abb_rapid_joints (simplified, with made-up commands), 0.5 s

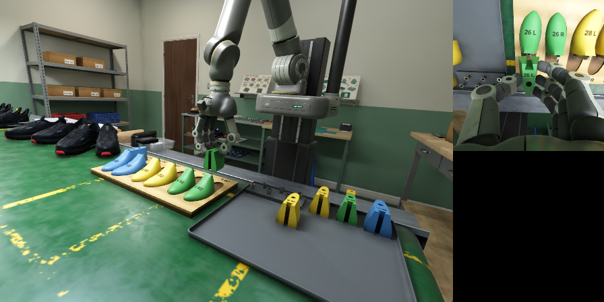R joints 21 26 14 131 -23 28 85, 454 -50 149, 0 0 -100, 8 -100 0, 23, tips 0 -23 175, 30 24 177, 0 23 178, -30 18 177. Torso joints 852. Base. Camera 966 358 317, -78 -57 -26, -60 80 7
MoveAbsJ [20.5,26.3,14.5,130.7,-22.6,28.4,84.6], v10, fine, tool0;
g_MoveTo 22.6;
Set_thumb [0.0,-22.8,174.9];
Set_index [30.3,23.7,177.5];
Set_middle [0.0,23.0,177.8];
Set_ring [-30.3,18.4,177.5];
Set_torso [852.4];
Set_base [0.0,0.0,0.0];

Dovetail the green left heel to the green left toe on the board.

MoveAbsJ [15.9,31.5,10.1,130.3,-23.8,22.6,90.4], v80, fine, tool0;
g_MoveTo 7.9;
Set_thumb [0.0,3.0,163.1];
Set_index [30.3,9.8,172.5];
Set_middle [0.0,7.1,172.7];
Set_ring [-30.3,4.4,172.4];
Set_base [0.1,0.0,0.0];
